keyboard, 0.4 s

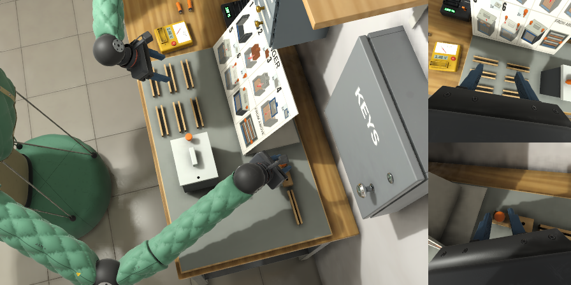R 169 1444 444, 54 72 43, 62 0 -78, 36. L -201 1308 716, 61 78 15, 23 0 -97, 69. Camera 1499, -3 94 34, 100 3 0

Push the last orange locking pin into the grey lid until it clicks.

R> x36
